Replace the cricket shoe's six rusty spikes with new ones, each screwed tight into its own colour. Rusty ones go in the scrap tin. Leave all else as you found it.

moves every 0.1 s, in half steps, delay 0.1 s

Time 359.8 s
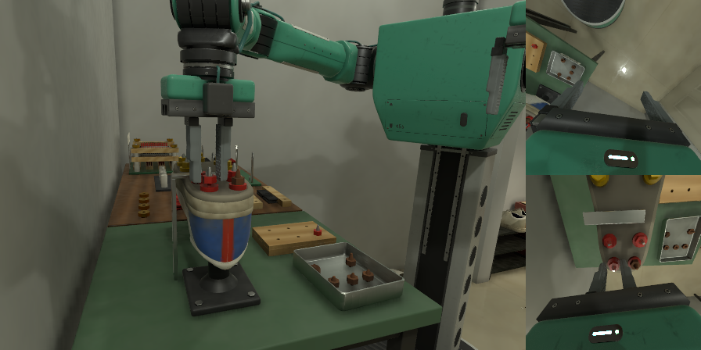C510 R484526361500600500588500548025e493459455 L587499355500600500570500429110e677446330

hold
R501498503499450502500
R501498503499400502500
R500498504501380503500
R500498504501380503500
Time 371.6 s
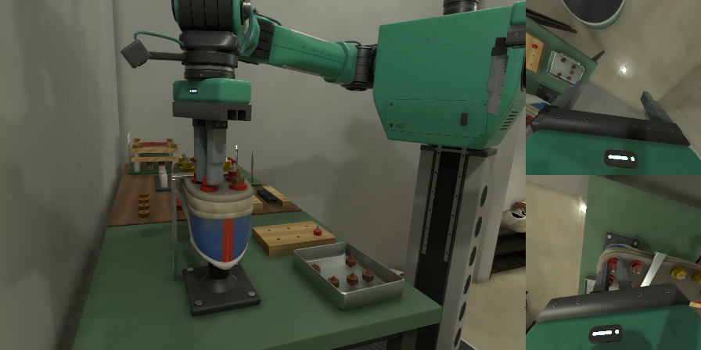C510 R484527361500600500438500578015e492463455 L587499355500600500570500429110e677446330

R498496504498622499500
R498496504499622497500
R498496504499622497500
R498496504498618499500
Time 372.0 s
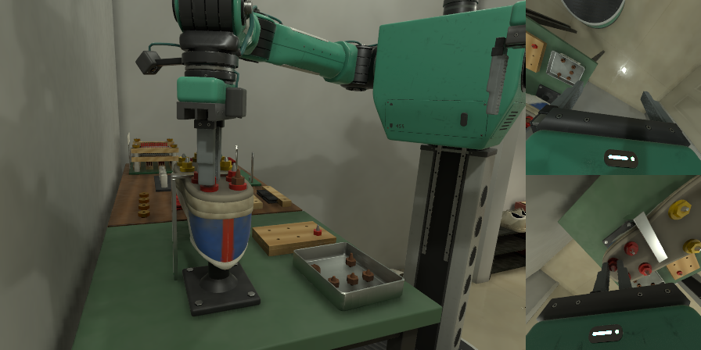C510 R484527361500600500523500597015e492462455 L587499355500600500570500429110e677446330

R498496504498604499500
R498496504498582499510
R498496504500548500500
R500498504500518500500
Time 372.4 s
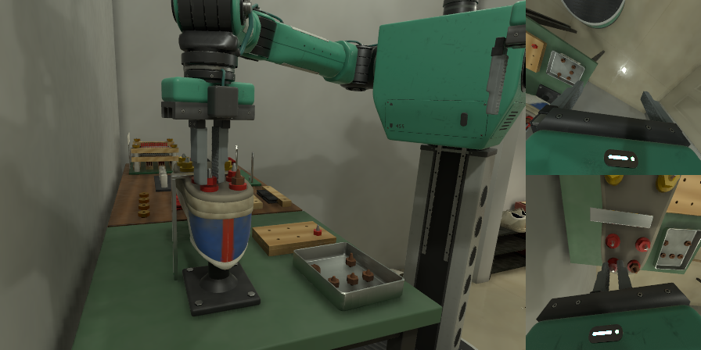C510 R484527361500600500583500555023e492460455 L587499355500600500570500429110e677446330

hold
hold
hold
hold
R501498503500450500500
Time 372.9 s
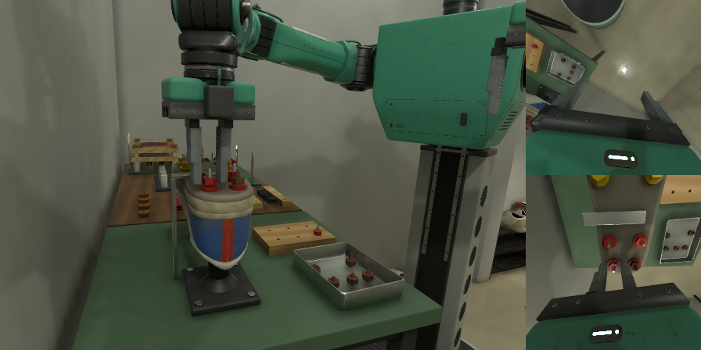C510 R484527361500600500588500548025e492460455 L587499355500600500570500429110e677446330

R501498503500400500500
R501498503499380502500
R500498504499378502500
R500498504499380502500
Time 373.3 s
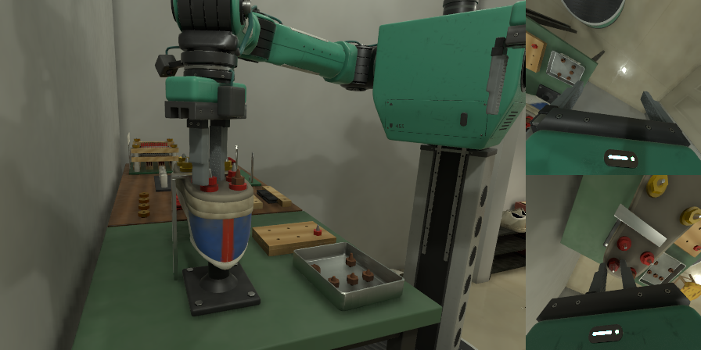C510 R484527361500600500536500593025e492461455 L587499355500600500570500429110e677446330

R500498504499380502500
R501498503501380503500e505506494
R501498503501378503500
R501498503500378500500
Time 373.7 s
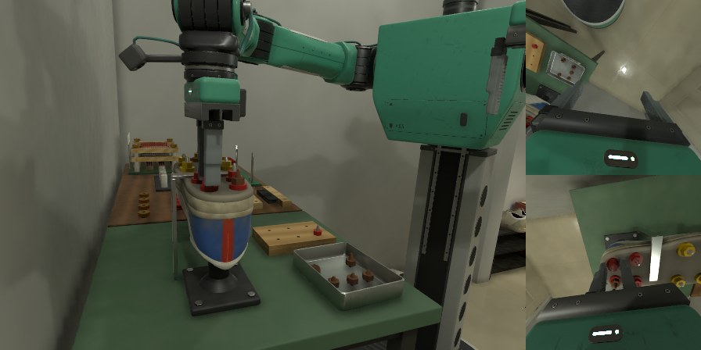C510 R484527361500600500450500587025e492463455 L587499355500600500570500429110e677446330

R500498504500378500500
R498498504499378502500
R501498503499380502500
R501498503499380502500
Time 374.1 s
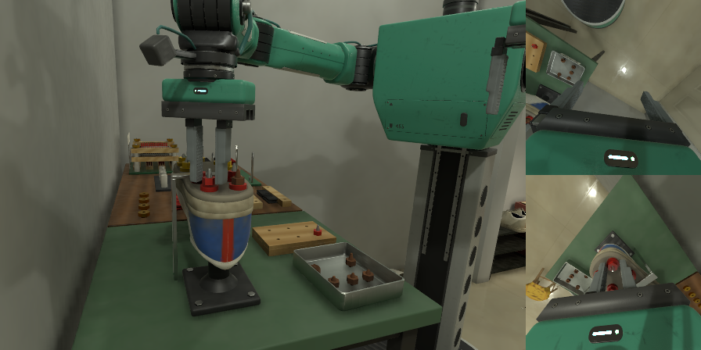C510 R484527361500600499401500515025e492464455 L587499355500600500570500429110e677446330

R501498503499378502500
R500498504501378503500
R500498504501378503500
R501498503502380501500
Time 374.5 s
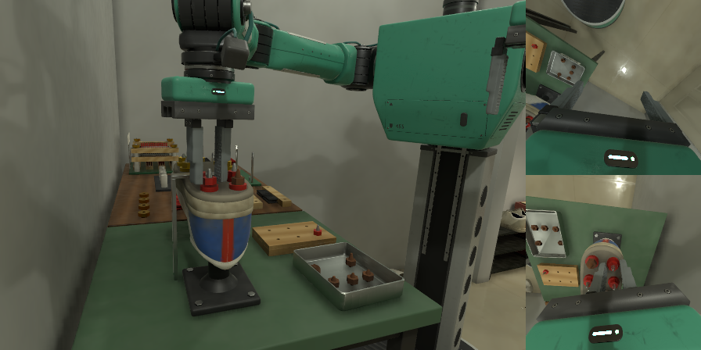C510 R484527361499600499427499432025e491465456 L587499355500600500570500429110e677446330

R501498503500380500500
R501498503500378500500
R500498504499378502500
R500498504501378503500e505498494
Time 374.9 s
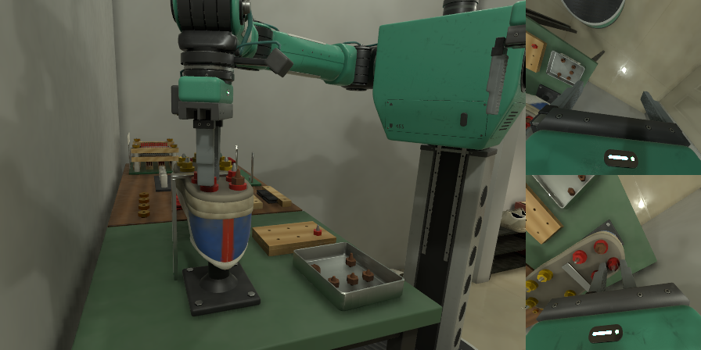C510 R484527361500600500507500400025e491466456 L587499355500600500570500429110e677446330

R500498504501382503500
R501496503500396500500
R501498503500416500500
R499498502500450500500
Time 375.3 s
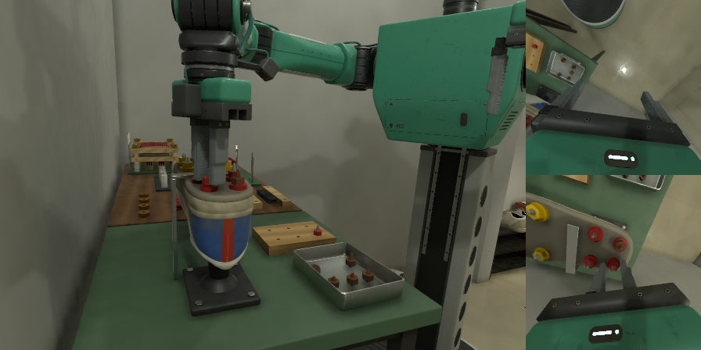C510 R484527361500600500578500437025e491466456 L587499355500600500570500429110e677446330

R501498503500482500475
hold
hold
hold
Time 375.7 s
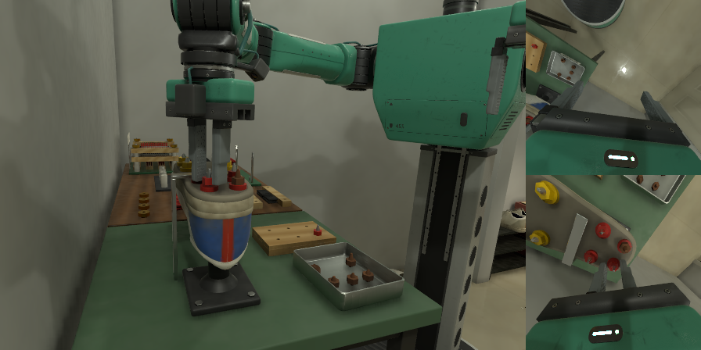C510 R484527361500600500586500449025e492466455 L587499355500600500570500429110e677446330

hold
hold
hold
hold
R498498504500550500500
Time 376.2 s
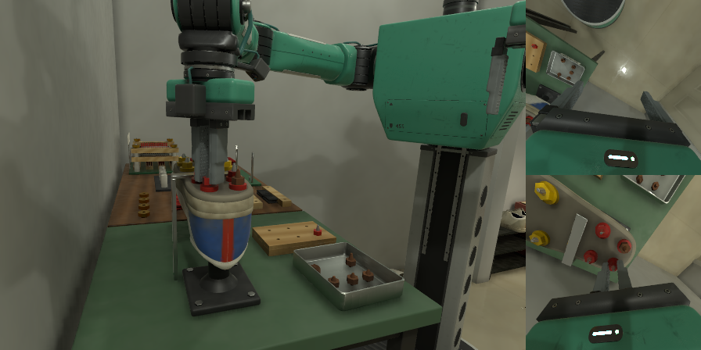C510 R484527361500600500586500449015e492466455 L587499355500600500570500429110e677446330

R498498504500600500500
R498498504498620499500
R498498504498622499500
R498498504498620499500
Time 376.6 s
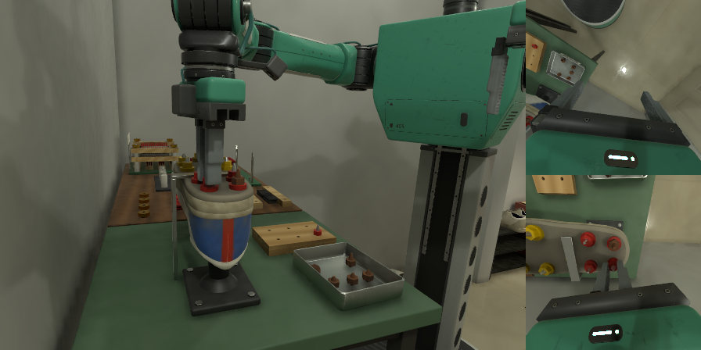C510 R484527361500600500544500410015e492466455 L587499355500600500570500429110e677446330

R500498504499622497500
R500498504499622497500
R500498504498622499500
R498498504498622499500
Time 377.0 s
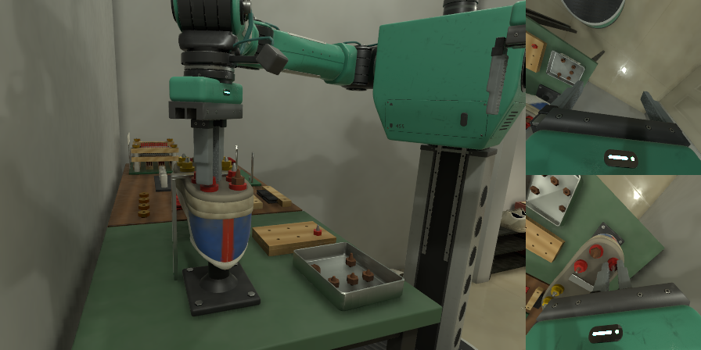C510 R484527361500600500457500410015e492466455 L587499355500600500570500429110e677446330

R498498504499622497500e505496494
R498498504498620499500
R498498504500620500500
R498498504501622498500
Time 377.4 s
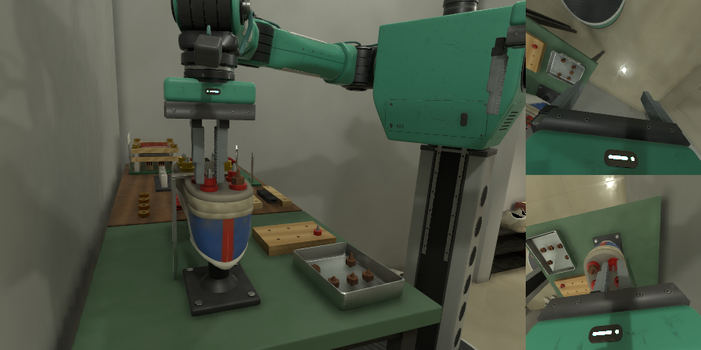C510 R484527361500600499403500477015e492464455 L587499355500600500570500429110e677446330

R498498504498622499500
R498498504498622499500
R498498504499622497500
R498498504499620497500
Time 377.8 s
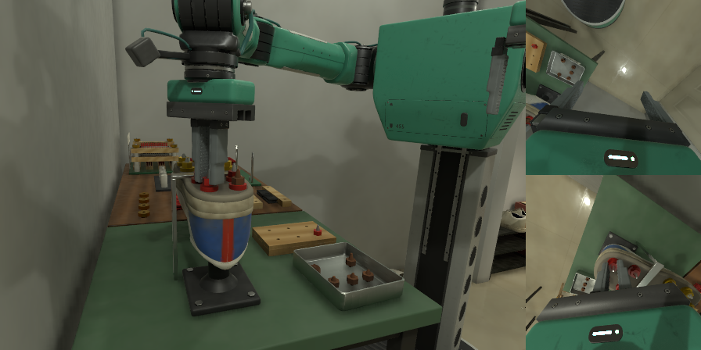C510 R484527361500600499422500562015e492464455 L587499355500600500570500429110e677446330

R498498504500622500500e507492494
R498498504500622500500
R498498504499622497500
R498498504499620497500
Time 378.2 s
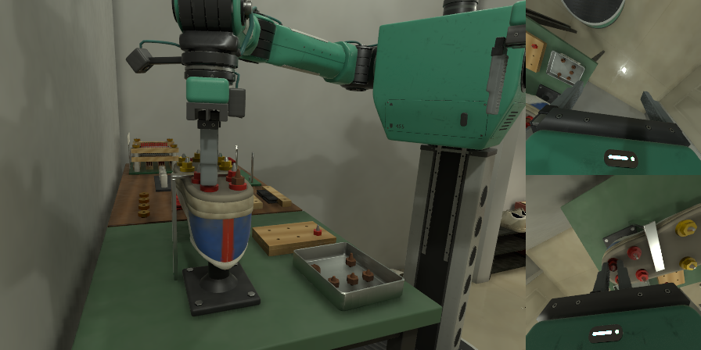C510 R484527361500600500499500600015e492462455 L587499355500600500570500429110e677446330

R498498504498618499500
R498498504500606500500
R498498504498586499510
R498498504498550499500
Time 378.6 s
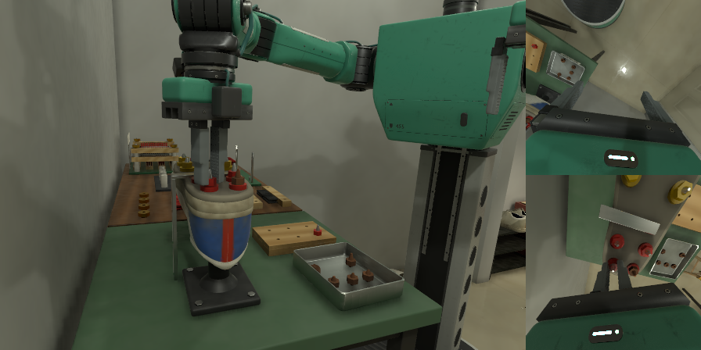C510 R484527361500600500575500567015e493461455 L587499355500600500570500429110e677446330

R500498504500518500500
hold
R504498502500500500500
R501498503
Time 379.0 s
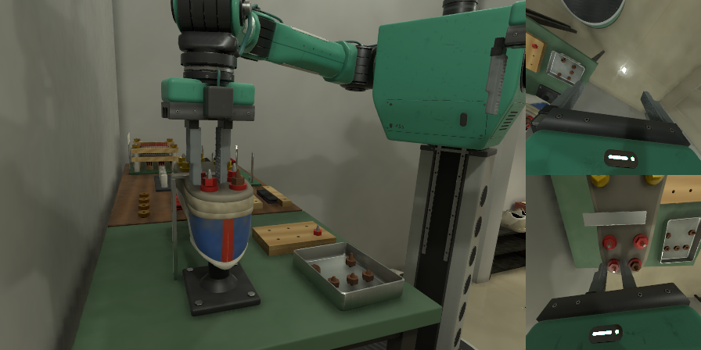C510 R484527361500600500588501548025e492460455 L587499355500600500570500429110e677446330

hold
hold
hold
R501498503500450500500
R501498503500400500500
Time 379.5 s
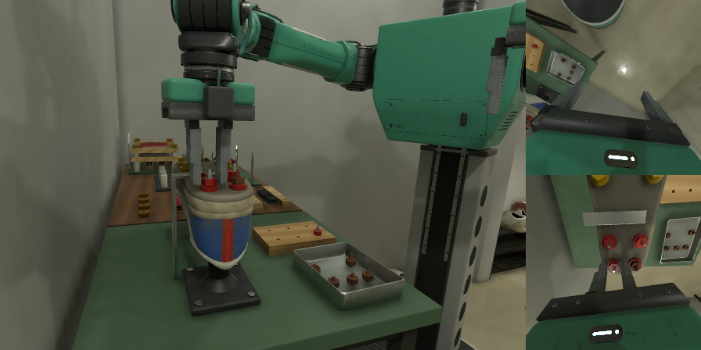C510 R484527361500600500588500548025e492461455 L587499355500600500570500429110e677446330

R501498503499380502500
R500498504499380502500
R500498504501380503500
R500498504501378503500
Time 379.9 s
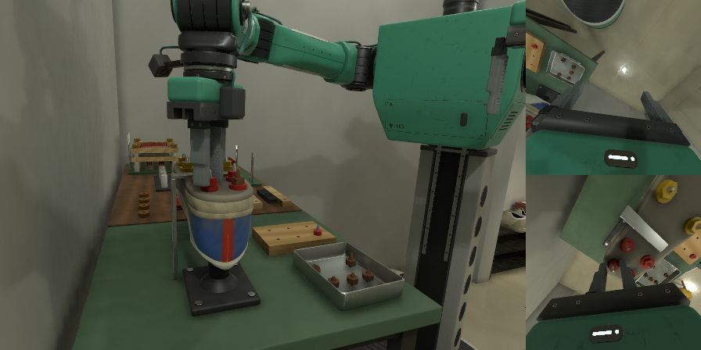C510 R484527361500600499526501596025e492462455 L587499355500600500570500429110e677446330

R501500503499378502500
R501498503500380500500e504504495
R500498504500380500500
R501496503499378502500
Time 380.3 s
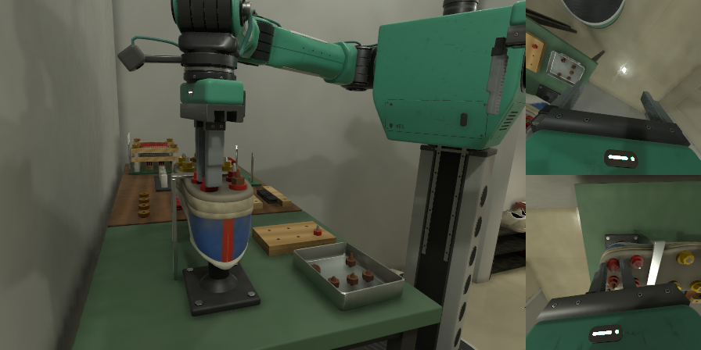C510 R484527361500600500441500581025e492463455 L587499355500600500570500429110e677446330

R501498503499378502500
R501498503499378502500
R500500504501380503500
R500498504501380503500
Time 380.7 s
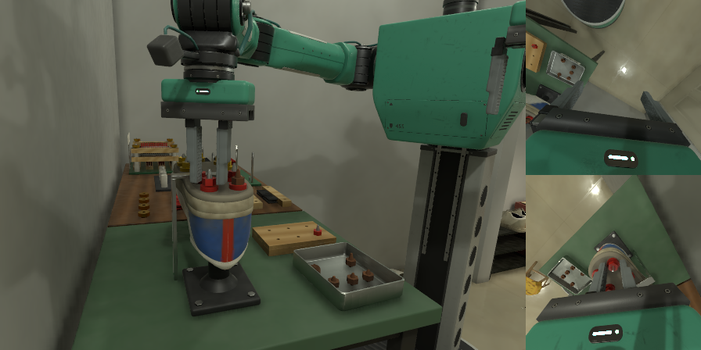C510 R484527361500600499400500504025e492464455 L587499355500600500570500429110e677446330

R501498503500378500500
R501498503500378500500
R500500504499378502500
R500498504499380502500
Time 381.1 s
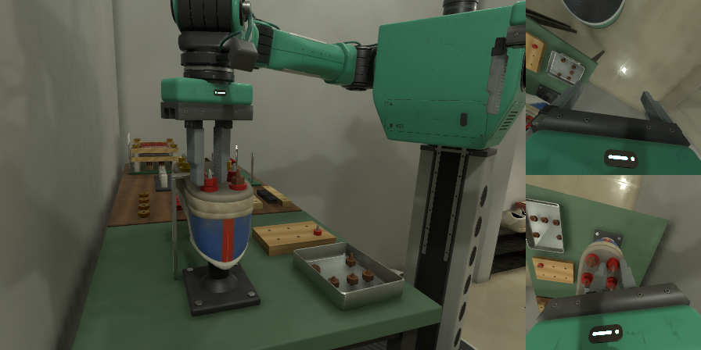C510 R484527361500600500435500424025e492465455 L587499355500600500570500429110e677446330

R501498503502380501500
R501496503502378501500
R501498503499378502500
R500498504499382502500
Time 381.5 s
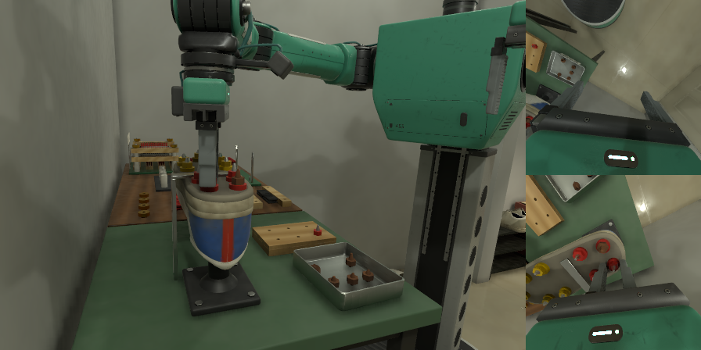C510 R484527361500600500518500402025e492466455 L587499355500600500570500429110e677446330

R500498504499396502500
R501498503500416500500
R501498503500450500500
R501498503500482500475
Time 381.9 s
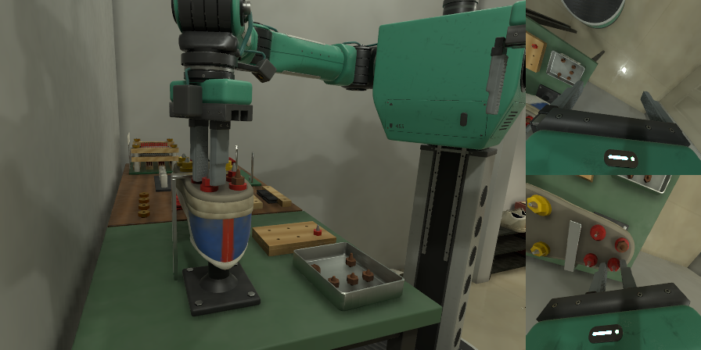C510 R484527361500600499581499442025e491467456 L587499355500600500570500429110e677446330

hold
hold
hold
hold
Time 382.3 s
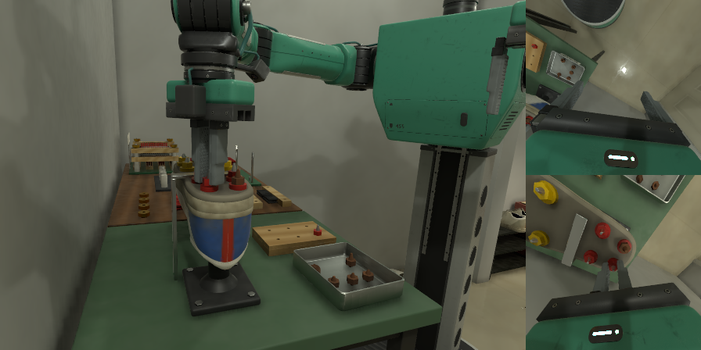C510 R484527361500600499586499448015e491467456 L587499355500600500570500429110e677446330

hold
R498498504500546500500
R498498504500592500500e506494492
R498498504500612500500
R500498504500612500500
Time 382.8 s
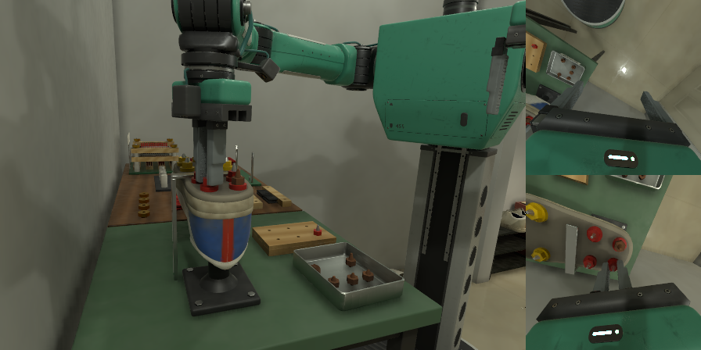C510 R484527361500600500564500424015e492467455 L587499355500600500570500429110e677446330

R500498504499612497500
R500498504499612497500
R498498504498612499500
R498498504498614499500
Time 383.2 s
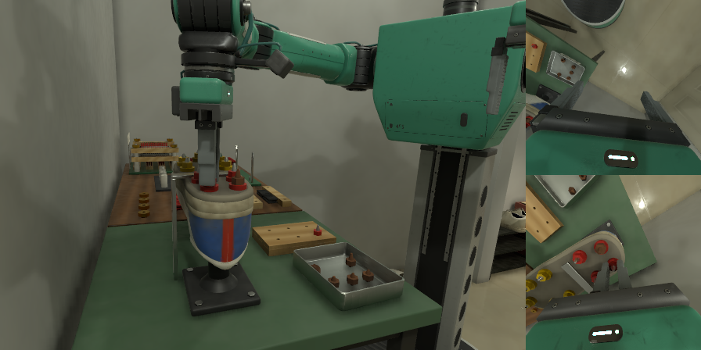C510 R484527361500600500487500401015e492466455 L587499355500600500570500429110e677446330

R498498504498614499500
R498498504498612499500
R498498504498612499500
R498498504498612499500
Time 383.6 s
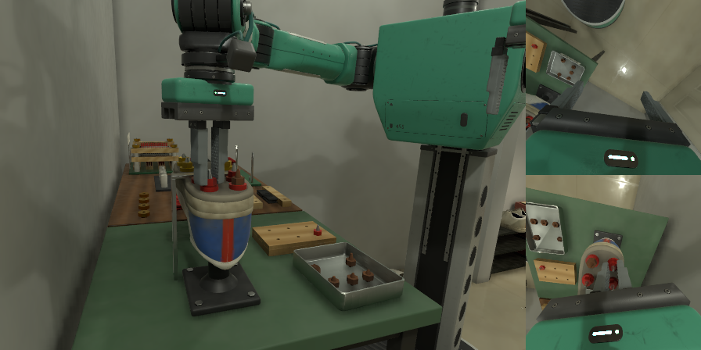C510 R484527361500600500418500443015e492465455 L587499355500600500570500429110e677446330

R498498504498612499500e504494491
R498498504498612499500
R498498504499612497500
R498498504499612497500
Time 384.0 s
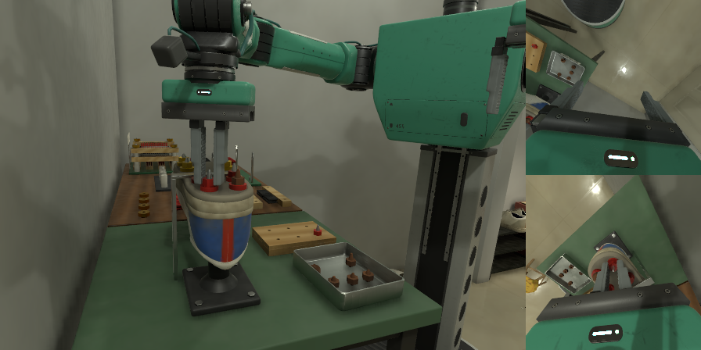C510 R484527361500600500402500522015e492464455 L587499355500600500570500429110e677446330

R498498504500612500500
R498498504500608500500
R498498504498584499500
R498498504498560499500
